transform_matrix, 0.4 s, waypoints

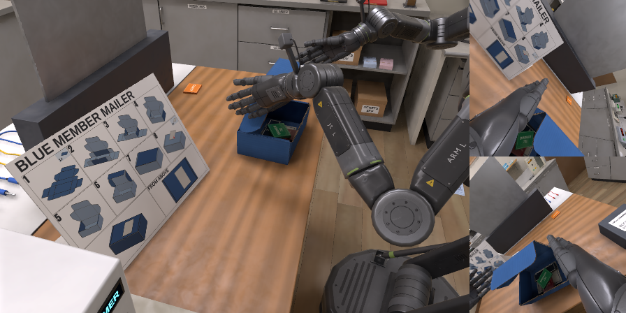R 439 -74 218, 13 92 -37, 89 -27 -36, 30, tips 56 104 75, 27 144 97, 4 153 102, -17 145 97, -40 123 85. L 507 173 246, 50 -85 -18, -67 -51 53, 30, tips 56 -104 75, 27 -144 96, 4 -153 102, -18 -145 97, -40 -123 85. Base. Camera 142 959 637, 40 -70 -59, -87 -49 0
right matrix: 0.434 0.891 0.132 0.439 0.280 -0.272 0.921 -0.074 0.856 -0.363 -0.368 0.218; gripper: 0.030; thumb: 0.056 0.104 0.075; index: 0.027 0.144 0.097; middle: 0.004 0.153 0.102; ring: -0.017 0.145 0.097; little: -0.040 0.123 0.085
left matrix: 0.543 -0.675 0.500 0.507 0.142 -0.513 -0.846 0.173 0.828 0.530 -0.183 0.246; gripper: 0.030; thumb: 0.056 -0.104 0.075; index: 0.027 -0.144 0.096; middle: 0.004 -0.153 0.102; ring: -0.018 -0.145 0.097; little: -0.040 -0.123 0.085
base: 0.000 0.000 0.000

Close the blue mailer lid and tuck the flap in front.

right matrix: 0.532 0.801 0.276 0.524 0.003 -0.327 0.945 -0.053 0.847 -0.502 -0.177 0.245; middle: 0.004 0.154 0.101; ring: -0.017 0.144 0.097; little: -0.040 0.122 0.086
left matrix: 0.522 -0.674 0.523 0.498 0.151 -0.530 -0.834 0.168 0.839 0.514 -0.175 0.244; thumb: 0.055 -0.104 0.075; index: 0.027 -0.145 0.096; middle: 0.004 -0.153 0.101; little: -0.039 -0.122 0.086
